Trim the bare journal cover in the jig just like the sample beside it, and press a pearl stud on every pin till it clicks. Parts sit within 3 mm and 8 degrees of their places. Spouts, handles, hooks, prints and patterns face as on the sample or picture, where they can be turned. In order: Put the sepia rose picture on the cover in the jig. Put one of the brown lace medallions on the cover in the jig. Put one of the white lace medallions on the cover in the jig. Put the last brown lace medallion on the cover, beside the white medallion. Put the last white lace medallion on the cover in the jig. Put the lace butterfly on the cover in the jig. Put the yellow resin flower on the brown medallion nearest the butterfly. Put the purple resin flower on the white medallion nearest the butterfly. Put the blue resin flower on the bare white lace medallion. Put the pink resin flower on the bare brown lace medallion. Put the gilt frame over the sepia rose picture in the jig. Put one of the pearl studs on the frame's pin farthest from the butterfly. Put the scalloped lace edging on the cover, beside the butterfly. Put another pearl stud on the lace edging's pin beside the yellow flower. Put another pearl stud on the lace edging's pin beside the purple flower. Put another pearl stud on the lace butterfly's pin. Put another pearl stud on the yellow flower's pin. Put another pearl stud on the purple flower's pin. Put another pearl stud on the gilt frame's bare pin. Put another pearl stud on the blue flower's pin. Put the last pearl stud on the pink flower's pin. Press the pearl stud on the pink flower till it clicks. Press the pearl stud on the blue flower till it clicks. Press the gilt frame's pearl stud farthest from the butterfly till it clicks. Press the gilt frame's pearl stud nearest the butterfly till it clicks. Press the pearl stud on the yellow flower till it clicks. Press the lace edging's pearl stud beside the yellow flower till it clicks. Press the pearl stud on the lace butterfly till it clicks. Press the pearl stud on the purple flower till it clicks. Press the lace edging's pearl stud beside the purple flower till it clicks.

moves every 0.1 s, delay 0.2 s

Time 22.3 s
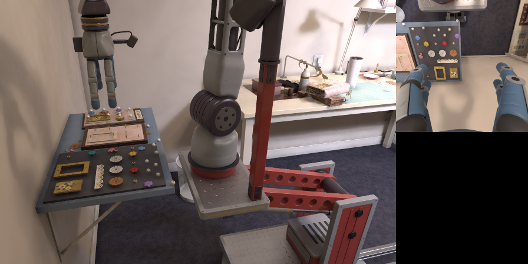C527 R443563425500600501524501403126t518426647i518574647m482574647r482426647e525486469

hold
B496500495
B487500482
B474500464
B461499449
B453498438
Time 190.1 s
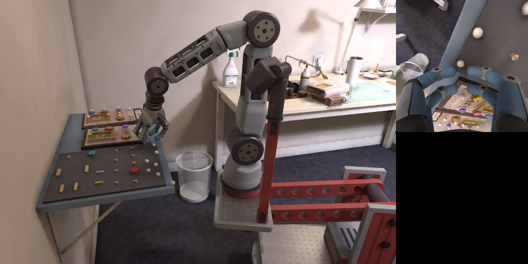C527 R455636502482597519428500431018t519483630i518517631m482516631r482484631e551534499

R500508500
R500505500
R500503500
hold
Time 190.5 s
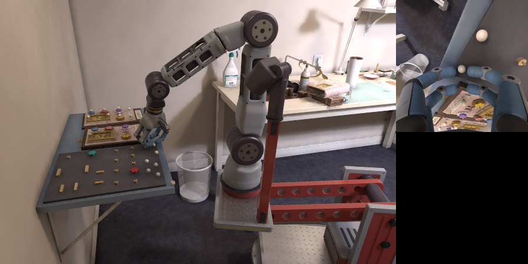C527 R456640502482597519427500431018t519483630i518517631m482516631r482484631e550534499

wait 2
R500501500t500504500i500496500m500496500r500504500
Rt500506500i500495500m500495500r500505500
R500501500i500495500m500495500r500505500
Rt500504500i500495500m500495500r500505500
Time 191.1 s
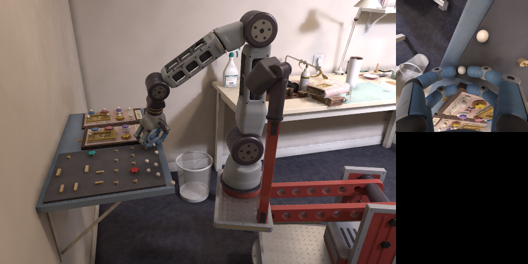C527 R456640502482597518428500431016t519484630i518516631m482515631r482485631e549534499

Rt500498500i500500499m500495500r500505500
Ri500500499m500495500r500505500
Rm500495500r500505500
Rt500505498i500493497m500496497r500504497
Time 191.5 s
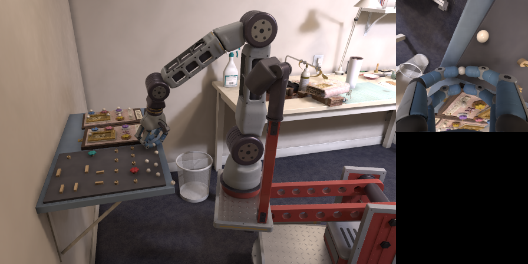C527 R456641502482597518428500431010t519487631i518513631m482509631r482491631e549534499

Rt500509496i500487494m500491493r500509493
Rt500511494i500484491m500487490r500513490
R500496500
R500490500t500510494i500484491m500487491r500513491
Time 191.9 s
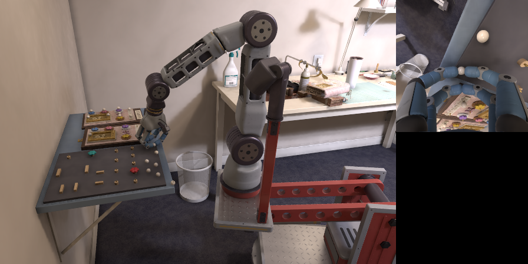C527 R456641502482597518428500431008t519488630i518511630m482506630r482494630e549534499

R500481500
R498475503
R489479516
R481487531
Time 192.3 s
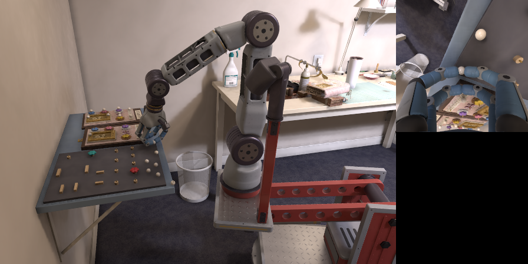C527 R456637502482597519428500431007t519488630i518511630m482506629r482494629e551534499

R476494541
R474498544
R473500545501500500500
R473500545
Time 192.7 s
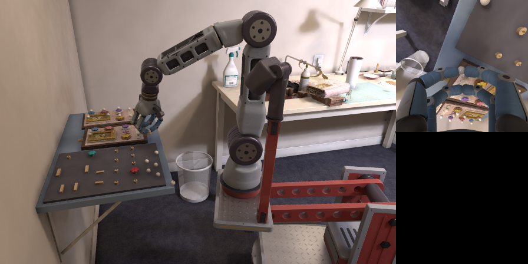C527 R449630513482597518428500431007t519488630i518511630m482506629r482494629e548534499

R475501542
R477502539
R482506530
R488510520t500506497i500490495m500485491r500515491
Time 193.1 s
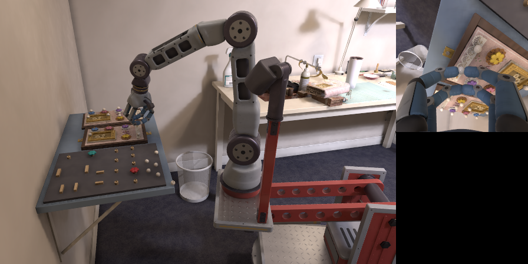C527 R438630532483597518428500431001t519491629i518508629m482506629r482494629e535535501

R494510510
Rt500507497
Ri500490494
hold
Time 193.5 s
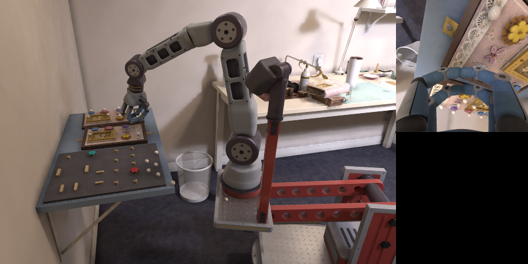C527 R433633541483597519428500431000t519493628i518504627m482506630r482494630e527536504

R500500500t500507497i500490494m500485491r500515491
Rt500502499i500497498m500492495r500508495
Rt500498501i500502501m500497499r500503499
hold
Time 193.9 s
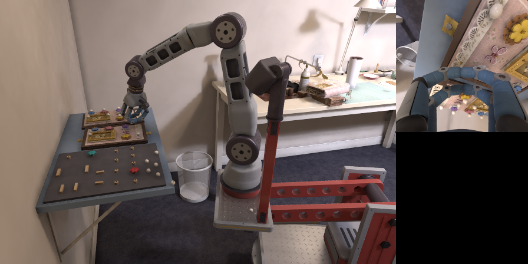C527 R433634541482597519428500431000t519494628i518504628m482506630r482494630e527536504

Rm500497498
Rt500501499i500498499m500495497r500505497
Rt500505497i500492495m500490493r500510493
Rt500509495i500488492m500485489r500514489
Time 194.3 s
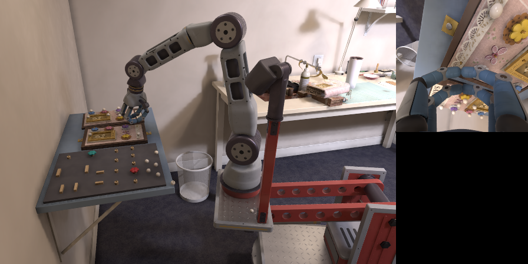C527 R433634541482597519428500431000t519492629i518506629m482506631r482494631e527536504

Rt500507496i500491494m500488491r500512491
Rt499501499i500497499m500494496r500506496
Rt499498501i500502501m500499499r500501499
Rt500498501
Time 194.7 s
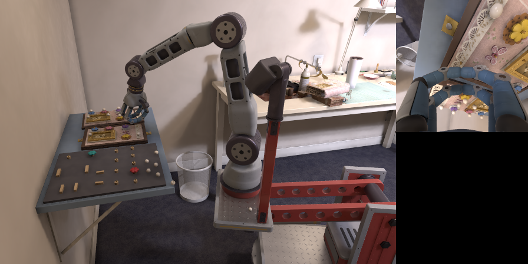C527 R433634541482597519428500431000t519494628i518505628m482506630r482494630e527536504

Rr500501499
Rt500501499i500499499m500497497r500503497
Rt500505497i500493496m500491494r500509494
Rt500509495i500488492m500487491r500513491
